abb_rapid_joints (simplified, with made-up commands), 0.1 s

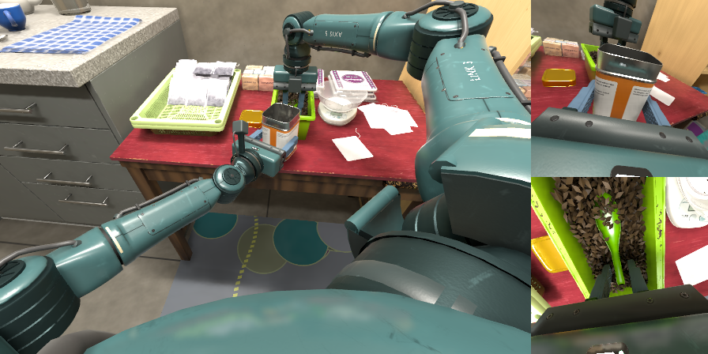R joints 108 60 -118 66 -77 82 48, 514 -494 64, 0 -1 -100, -71 -71 1, 30. L joints 66 -19 -97 60 133 12 118, 439 -375 72, 33 -94 -8, -94 -33 0, 74. Torso joints 190. Camera 92 -51 419, 54 -44 -72, -63 -78 0
T_ROB_R: MoveAbsJ [107.8,59.7,-118.3,65.6,-76.8,82.4,47.7], v10, fine, tool0;
T_ROB_R: g_MoveTo 29.6;
T_ROB_L: MoveAbsJ [65.9,-19.0,-96.7,59.7,133.1,12.3,117.5], v10, fine, tool0;
T_ROB_L: g_MoveTo 73.5;
Set_torso [190.1];

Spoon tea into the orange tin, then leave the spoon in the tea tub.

T_ROB_L: MoveAbsJ [65.9,-19.0,-96.6,59.7,133.0,12.4,117.5], v10, fine, tool0;
T_ROB_L: g_MoveTo 67.6;
